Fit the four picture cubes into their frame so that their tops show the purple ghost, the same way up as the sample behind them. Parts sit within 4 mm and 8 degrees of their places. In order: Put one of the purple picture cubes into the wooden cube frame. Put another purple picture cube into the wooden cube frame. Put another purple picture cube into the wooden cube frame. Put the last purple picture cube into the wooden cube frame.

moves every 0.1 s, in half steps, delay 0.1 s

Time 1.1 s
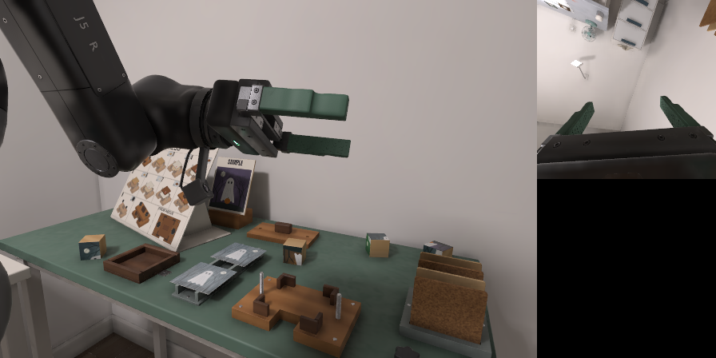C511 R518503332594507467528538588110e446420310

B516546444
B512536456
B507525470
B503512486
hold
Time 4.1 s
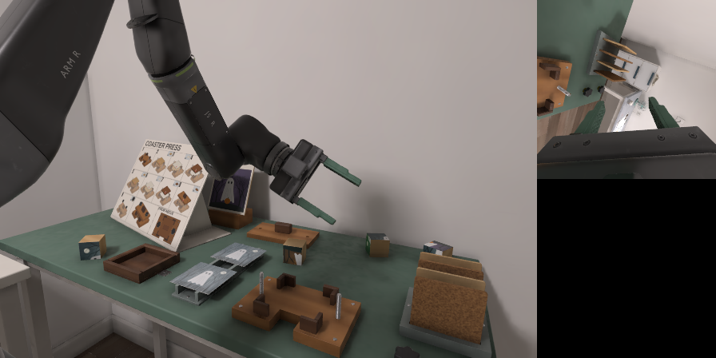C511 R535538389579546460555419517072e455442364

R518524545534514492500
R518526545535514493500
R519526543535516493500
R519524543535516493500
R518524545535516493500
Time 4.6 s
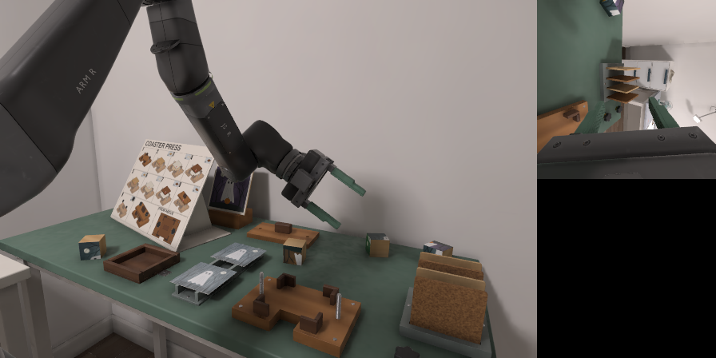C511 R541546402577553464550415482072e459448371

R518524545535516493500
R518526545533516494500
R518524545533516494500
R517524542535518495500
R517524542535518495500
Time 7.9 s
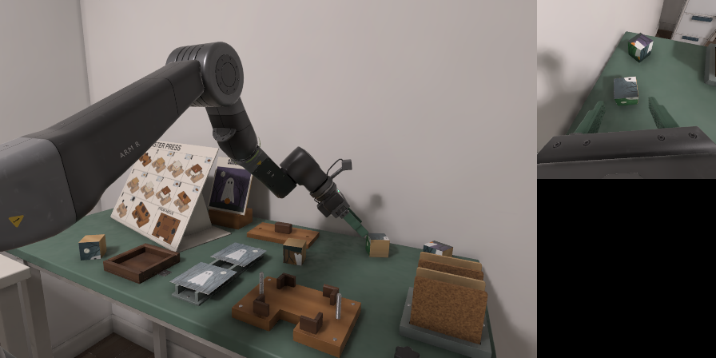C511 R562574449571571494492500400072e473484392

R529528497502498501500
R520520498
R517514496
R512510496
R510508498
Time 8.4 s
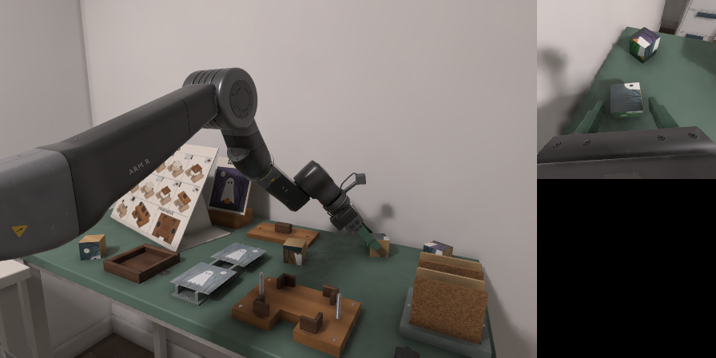C511 R570582449570571495492500400072e478493392

R507506499
R505504498
hold
hold
R498498499501500498460
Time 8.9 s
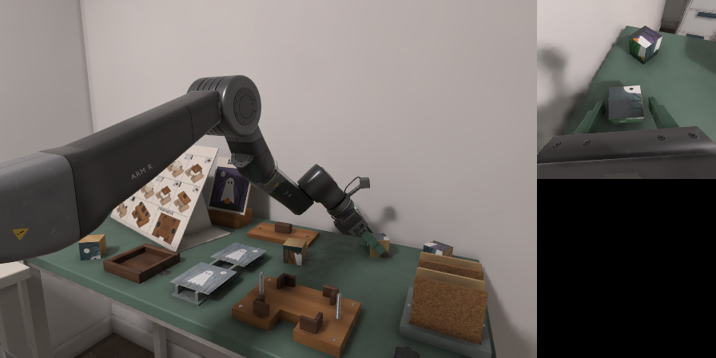C511 R572584449570571495493500400072e480496392

R498498499501500498460
R498498499500500500460
hold
hold
R498498499500500500460
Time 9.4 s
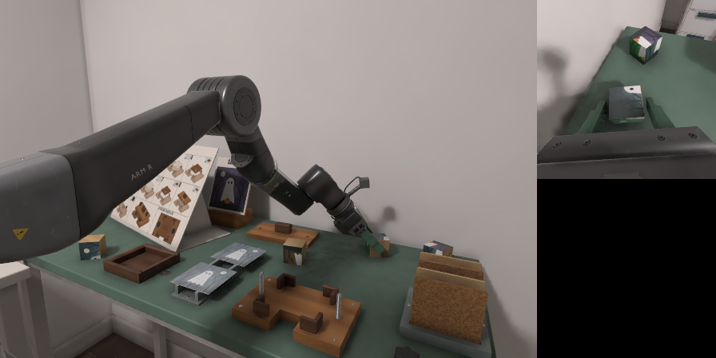C511 R572584449570571495492500400053e480496392

R498498499500500500490
R498498499500500500490
R499498497500500500490
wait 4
R494470493496496500500
R491444485491492501500
R487432479482486501500
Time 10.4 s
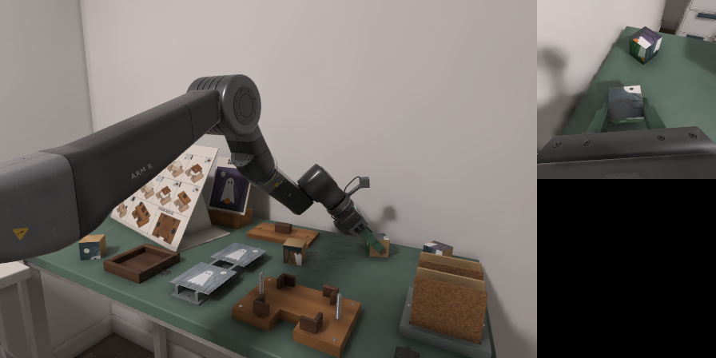C511 R572582448570571495494499400047e479494392

R487444475474482504500
R489464480470478505500
R493482486470476505500
R493494491470476505500
R495498491471476503500
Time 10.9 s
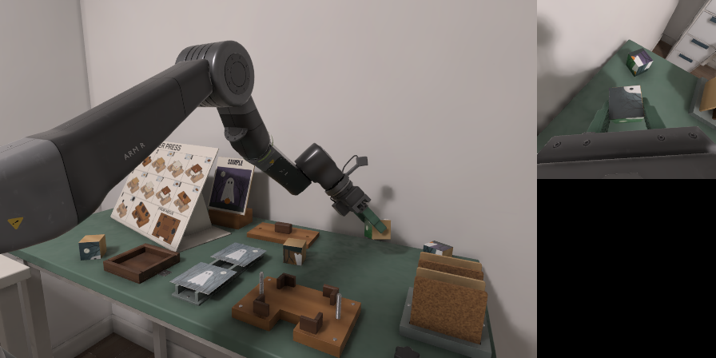C511 R570570443569572491512477404047e477483389

R497502492471476503500
R497502492470476505500
R496502494472476505500
R496502494472476505500
R497502492471476507500
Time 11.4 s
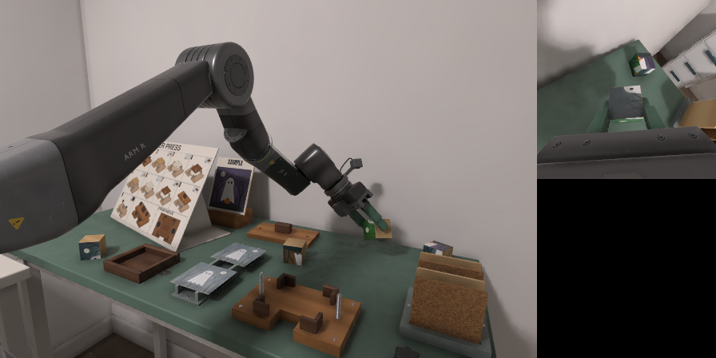C511 R569571442569571487534453419047e477484389

R496500494471476507500
R496500494472476505500
R494500493472476505500
R495500491471474507500
R497500492471474507500
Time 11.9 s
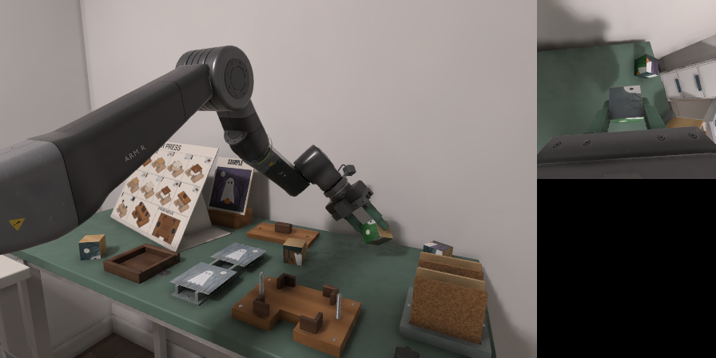C511 R568572440568572483554436445047e477485390

R497502492473476508500
R496502494473476508500
R496500494471476507500
R496500494471476507500
R496502494473476508500
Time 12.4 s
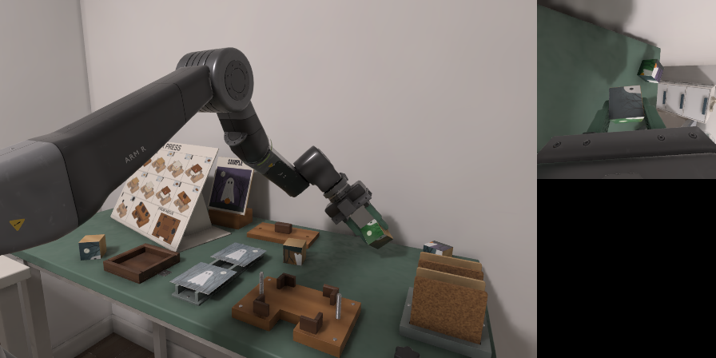C511 R568572439567572480568430478047e477486390

R495502491472476510500
R495502491472476510500
R496502494472476510500
R496502494472474510500
R496500494472474510500
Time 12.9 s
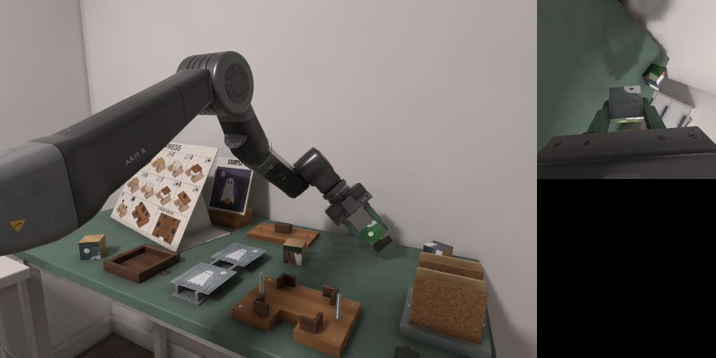C511 R567574437565572476575436512047e477487391

R497500492472476510500
R496500494474476511500
R496502494474476511500
R495500491474476511500
R495502491472476510500
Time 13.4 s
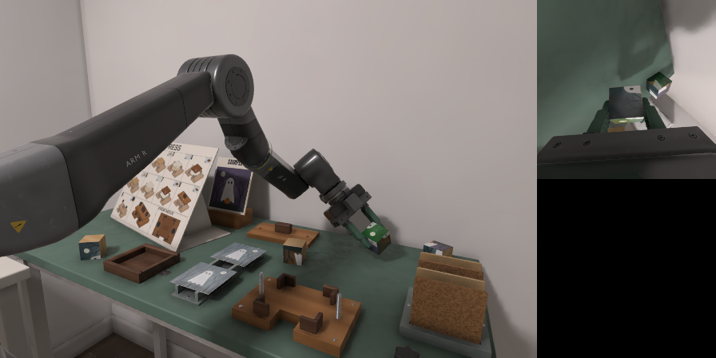C511 R566574436564572473574451545047e477488391

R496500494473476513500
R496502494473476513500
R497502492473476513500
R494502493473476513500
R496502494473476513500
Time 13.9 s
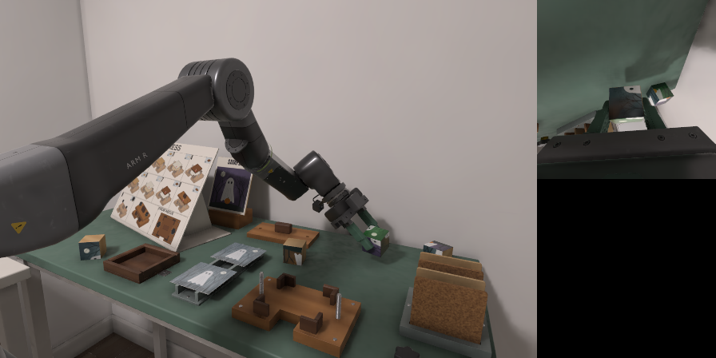C511 R565575434563571469565474571047e477489392

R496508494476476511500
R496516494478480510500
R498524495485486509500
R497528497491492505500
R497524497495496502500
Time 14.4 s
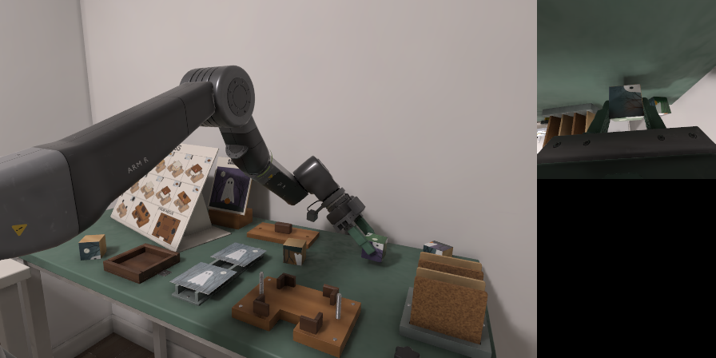C511 R565579433562571466551497586047e477492393

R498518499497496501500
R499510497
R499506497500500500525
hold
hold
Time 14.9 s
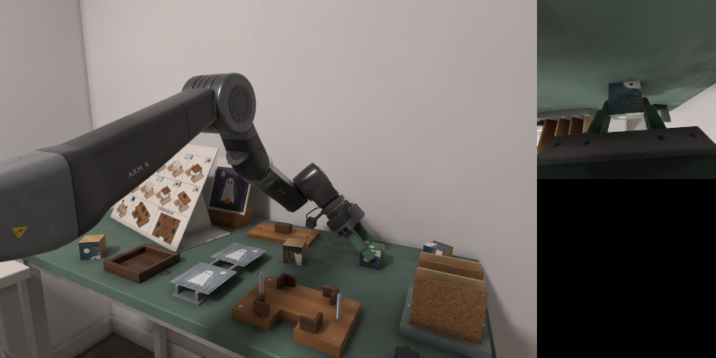C511 R565583433562571466549500587047e478495393

hold
hold
hold
hold
hold
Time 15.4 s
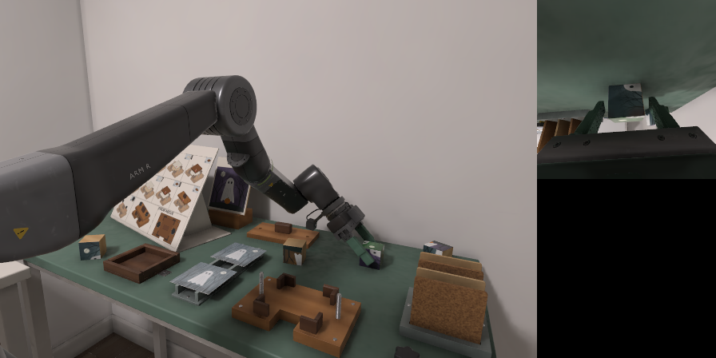C511 R565584433562571465549500587072e478495393

R478476510500498500500
R459452520499494502500
R458448517500484506500
R471464507499474513500
R485478500498466514500
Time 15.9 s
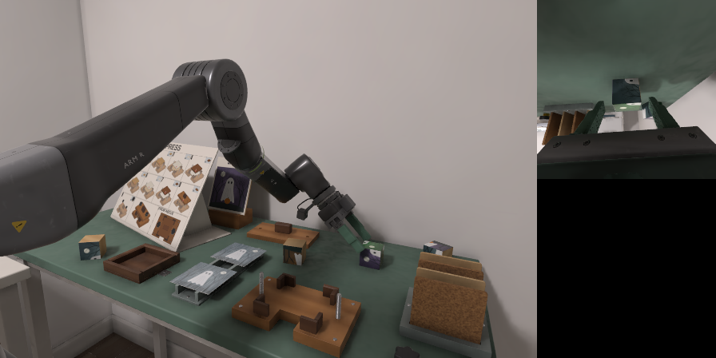C511 R559577436562572469544501590072e473487393

R493486497499464513500
R499492493500464511500
R499494491502464512500
R499496491502462510500
R499494491503462508500
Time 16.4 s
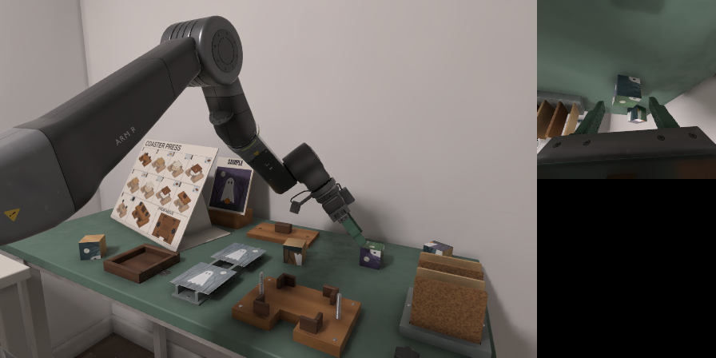C511 R557573435560579488512506599072e473474386

R499494491504462506500
R498492490505462504500
R498492490505462504500
R499492491506462502500
R498492490507462499500
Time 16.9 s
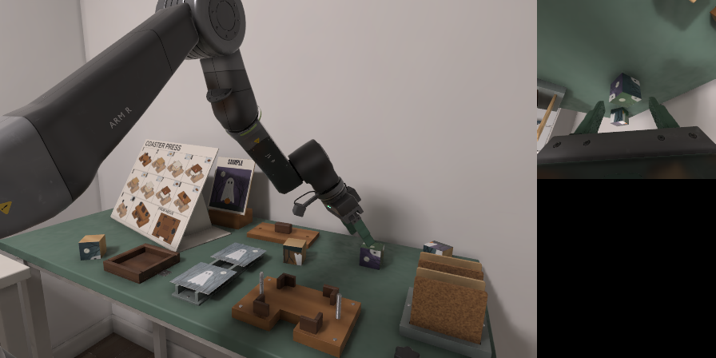C511 R557572433556582512476502597072e474464377

R498490490508462497500
R498492490510464498500
R499492491511464494500
R498492490510464491500
R496490488511464489500
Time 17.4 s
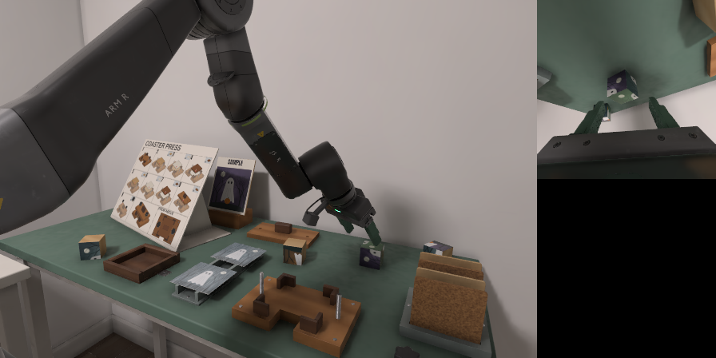C511 R557570431550578537444497583072e478459369

R496490488512464488500
R496494483513466486500
R497504475513470486500
R499514467513472486500
R499526461510476487500
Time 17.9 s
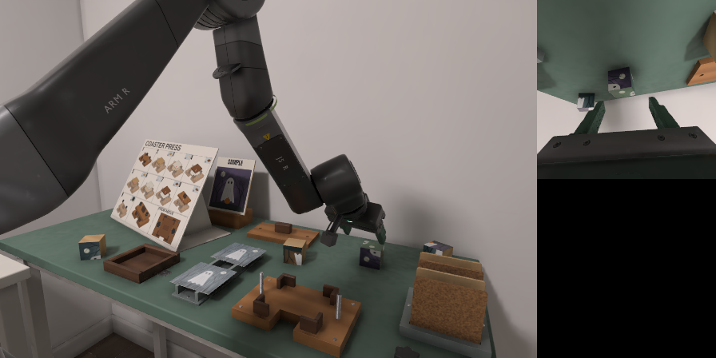C511 R557569427543568560420497560072e483458363

R502528460508482490500
R500518474
R498506490
hold
hold
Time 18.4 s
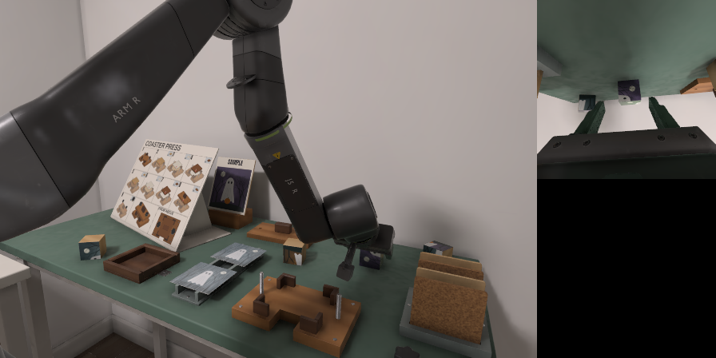C511 R557574420539561569413500549072e490461359

hold
hold
R497498501
hold
R497498501
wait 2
R507516520500498500500
R515534541
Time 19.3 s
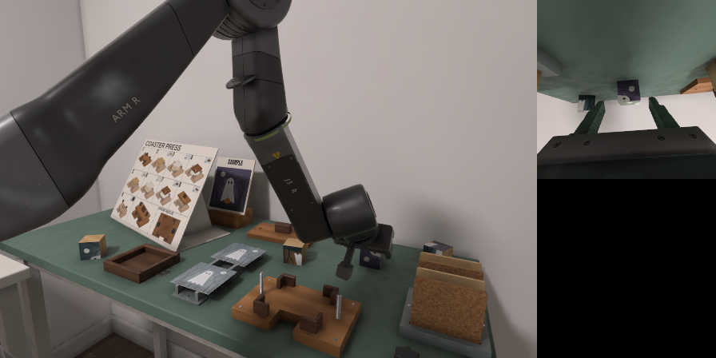C511 R557575420539561569413500549072e490461359

R516538544498498499500
R514526534
R510518524
R506514518
R505510513
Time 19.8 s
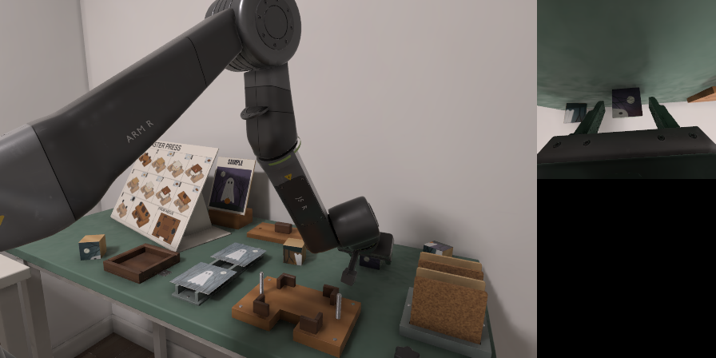C511 R561583430538562569412500548072e493471365

R504508510
R501504507
R500502504
hold
R500500500
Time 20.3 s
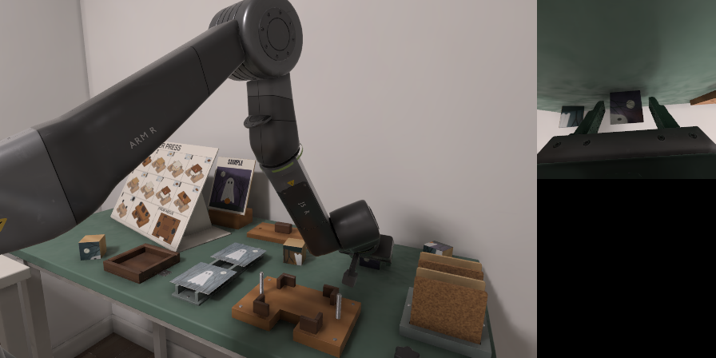C511 R562585432538562569412500548072e494474367

R498498499500500500460
R498498499500500500460
R498498499501500498460
hold
R496498498500500500500
hold
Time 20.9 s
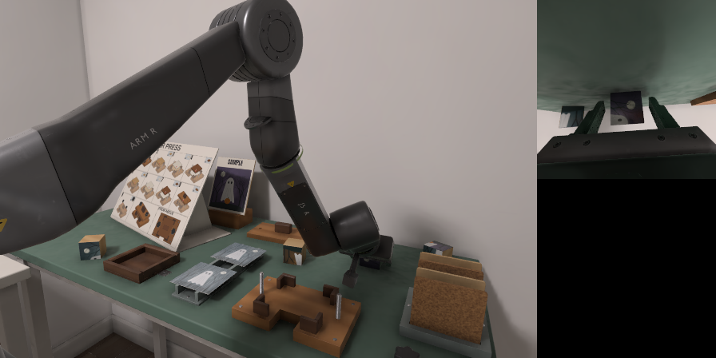C511 R563585433538561569412501548072e494474367

hold
R498498499500500500460
R498498499500500500490
R498498499500500500490
R498498499500500500490
hold
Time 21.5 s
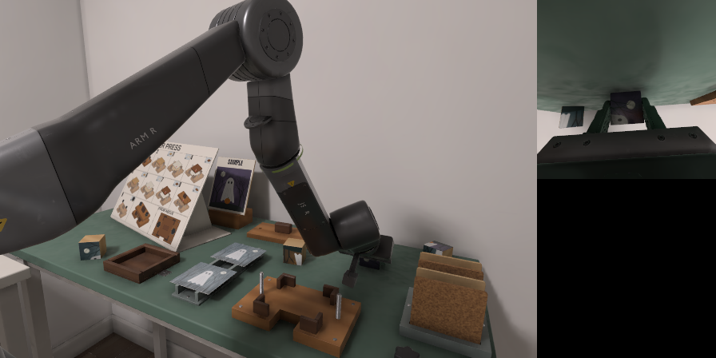C511 R562585432538562569412500548047e494474367

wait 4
R487474501503502503500
R473448502504504510500
R451430503507506518500
R429432503511508526500
R417438506511508531500
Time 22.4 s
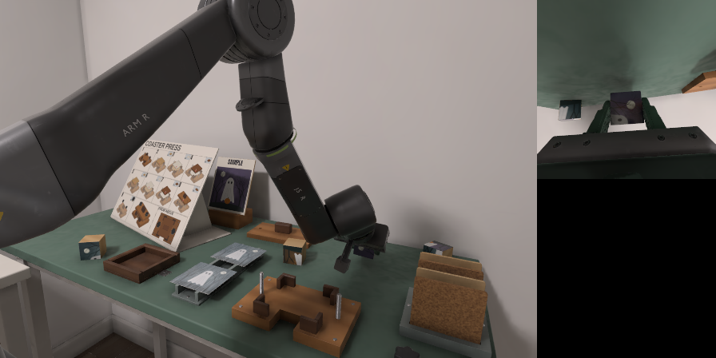C511 R557576433535562570414492550047e490466365

R414446507512508533500
R414458507511510535500
R418468505509510536500
R420476505507510535500
R422482504505510535500
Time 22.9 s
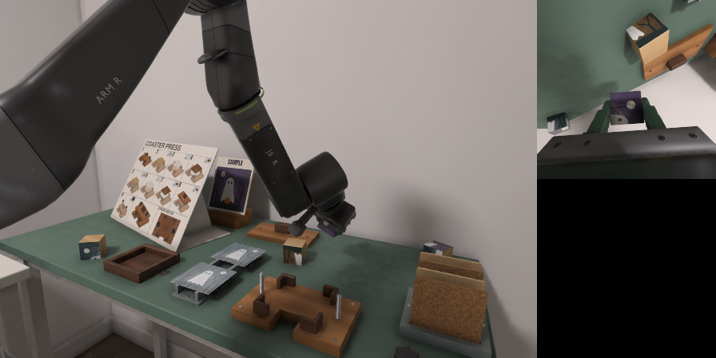C511 R535564434522564573426462556047e479452360

R424486505504510536500
R425488503502510536500
R425488503502510536500
R425490503500510537500
R425488503498510536500
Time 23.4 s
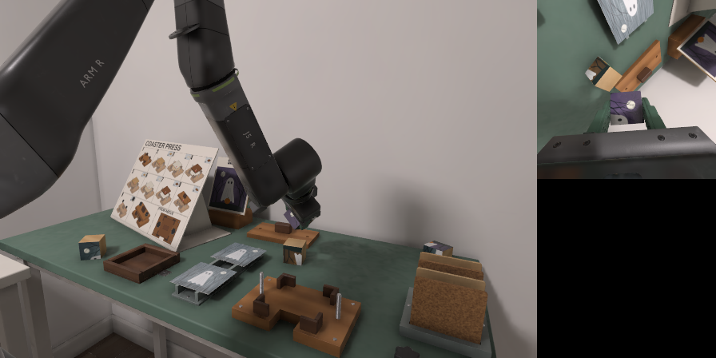C511 R515560436508567574449439561047e471446359

R425488503498512536500
R423488502496512535500
R422488504494510534500
R423490502494510534500
R423488502493512536500
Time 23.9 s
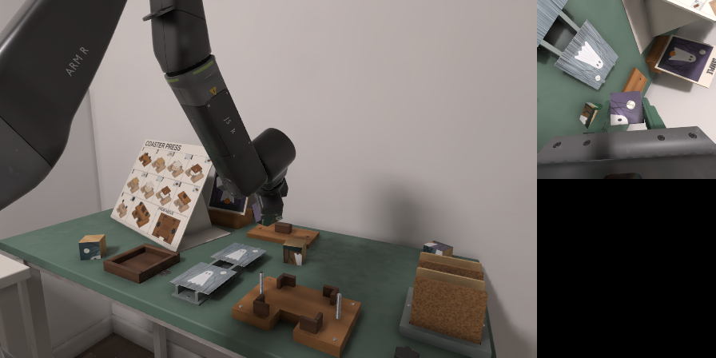C511 R495557437493570571478429567047e465441357

R421488502490510535500
R421488502488510534500
R419486501488510534500
R419488501486512533500
R419488503484512532500
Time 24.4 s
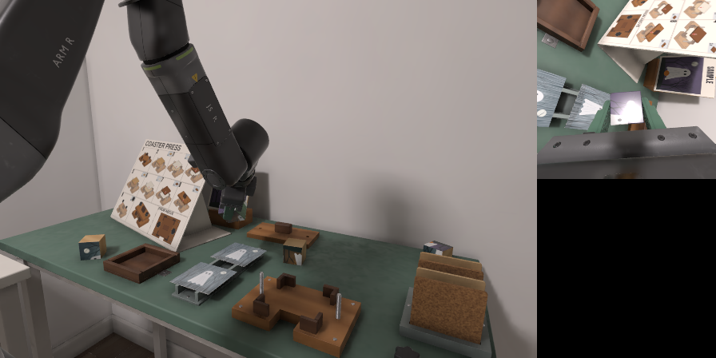C511 R474554438477572566508434575047e458438357

R417488502482510532500
R415488501481510531500
R416492499479510528500
R418502500478510527500
R420512499474508526500
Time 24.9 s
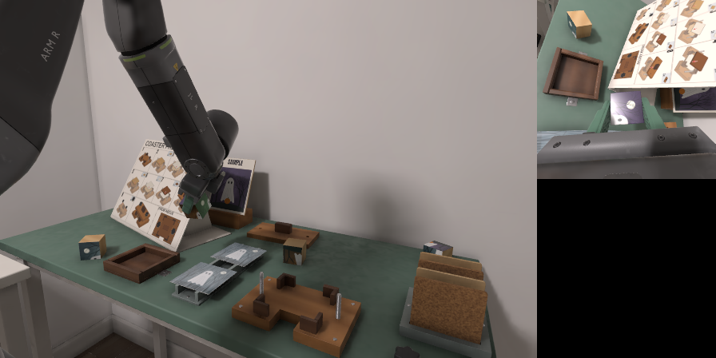C511 R451552438463574556533454582047e450435357

R420526499473508523500
R421534497471506523500
R425540499470506520500
R434540498471506516500
R445536496478504512500
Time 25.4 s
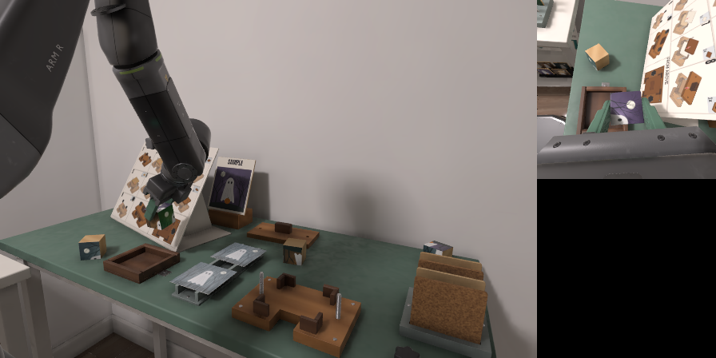C511 R430560439451578539546485588047e446440366

R458524497484504508500
R476512496490502504500
hold
hold
hold
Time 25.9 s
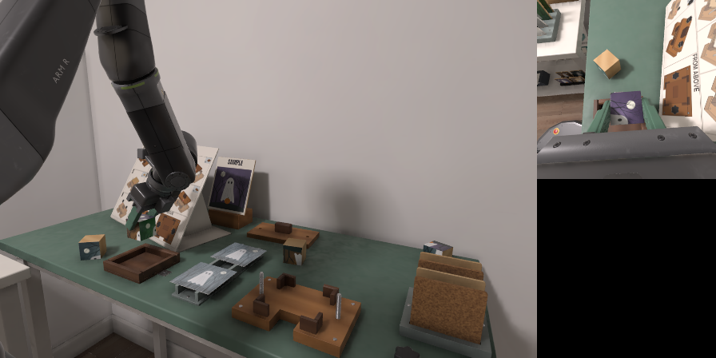C511 R421566438447579530549500587047e444443372

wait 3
R503498499
hold
R501500498
hold
hold
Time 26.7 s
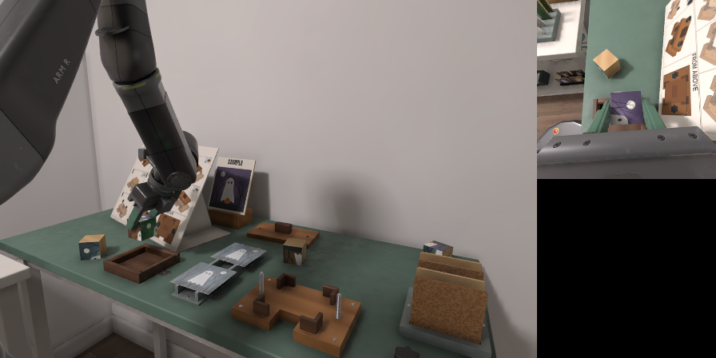C511 R421566438447579530549500587047e444444372

R498512499
R497526501
R497538501
R499540497501500498500
R501536498
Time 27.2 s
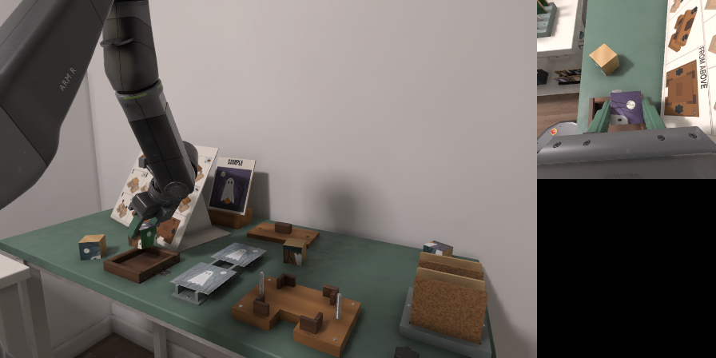C511 R421572439447579530549500587047e444447376

R499530497
R501526498
R501520498
R501510498
R499504497500500500513
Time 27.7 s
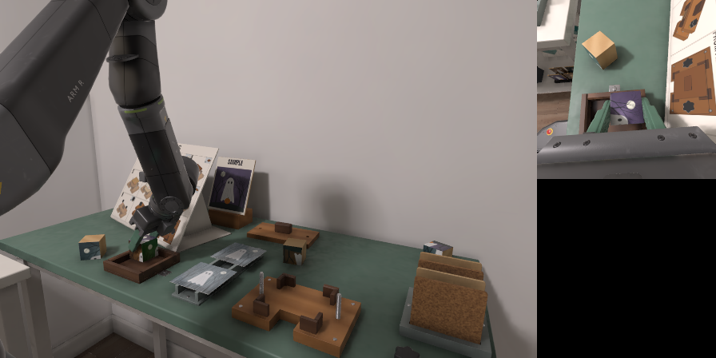C511 R421580439447579530549500587047e445452381

hold
hold
hold
hold
hold
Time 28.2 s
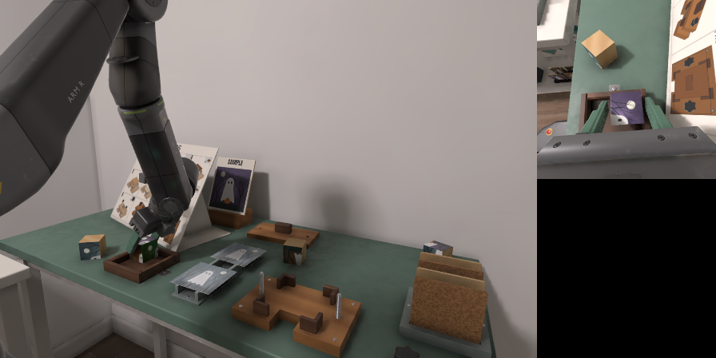C511 R421580439447579530549500587060e445452381

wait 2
R516472487501502503500
R528446479502506505500
R517440479505516509500
R495454487508526512512
R474470494511532511500
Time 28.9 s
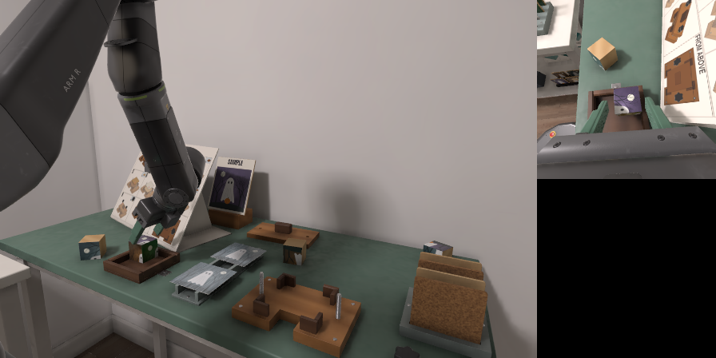C511 R424572436446577534554500584060e446446375

R463482495510536506500
R456488497510538502500
R451490497512538498500
R452490495510536496500
R451490492507534494500
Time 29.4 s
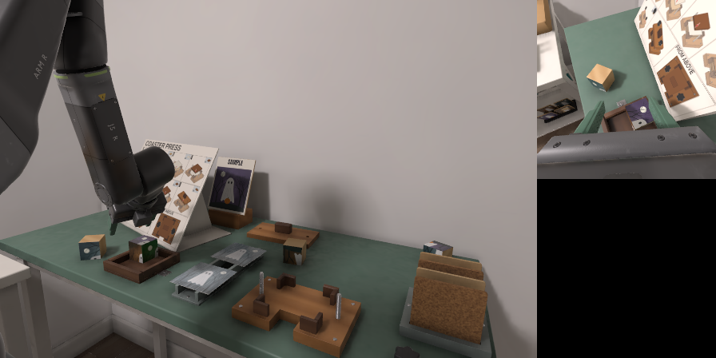C511 R415566435457569558578496562072e428441372

R450492494506534496500
R447496493503536497500
R443506491499536502500
R436520488495534507500
R440530488492528510500
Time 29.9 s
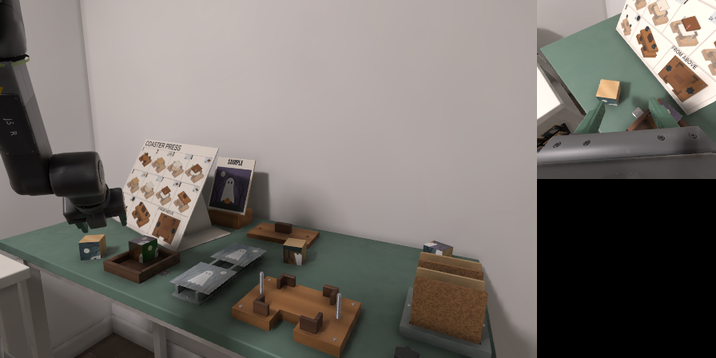C511 R401566433480567571594493534072e404438365

R450528490490522509500
R471518492493514506500
hold
R501500498
hold
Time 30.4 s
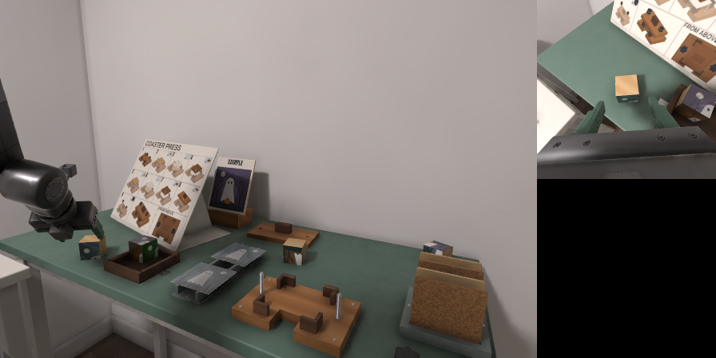C511 R390571431488571570598499518072e394440365

hold
hold
R498520521499500502500
R495540543499502502500
R494544545
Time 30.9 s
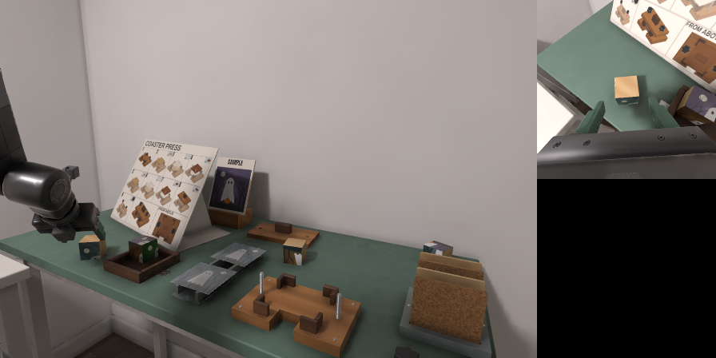C511 R389574434487571569598500518072e394441367

R497532533
R499522523
R499518519
R498512514
R499510508
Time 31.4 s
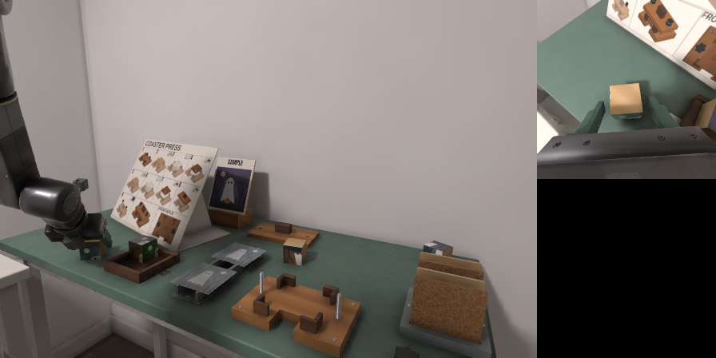C511 R388582443488571569599500517072e391450376

R500506506
R498504504
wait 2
R501498498500500500460
R503498499500500500460
R503498499500500500460
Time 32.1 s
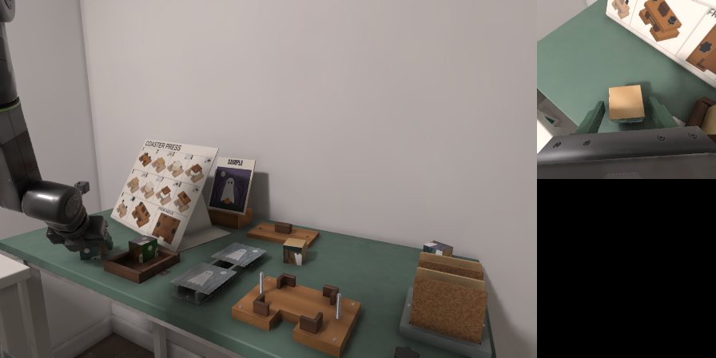C511 R388584444488571569599500517072e390452378

hold
R501500498500500500460
R501500498500500500490
R501498498500500500490
R501498498500500500490
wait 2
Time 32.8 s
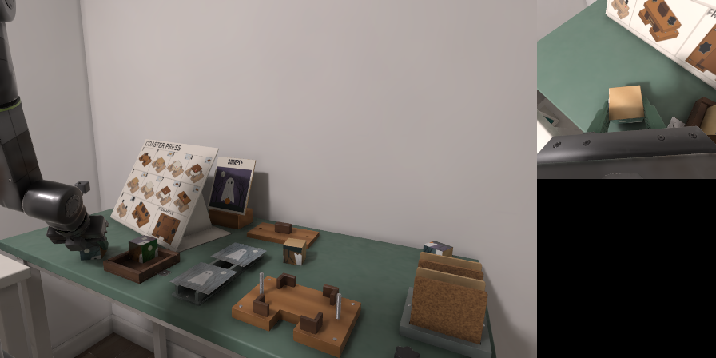C511 R388584444488571569599500517047e390452378

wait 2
R504476502503492497500
R508456508505484493500
R512460512508476492500
R515476517508470490500
R516488520507466494500
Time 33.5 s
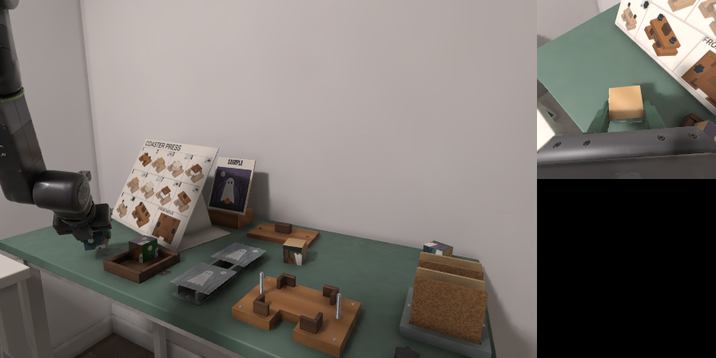C511 R390577447482569570595495530047e394449376

R517492522507464499500
R516496520503462503500
R516498520500462506500
R515498517499464508500
R515496515496464509500
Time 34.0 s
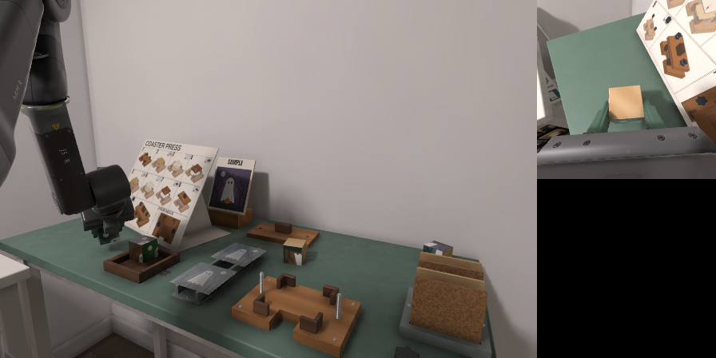C511 R394576453459567561580494560047e408451383

R515498515495462507500
R517500511494462504500
R516508509494466500500
R515516506493472495500
R511522505495480496500
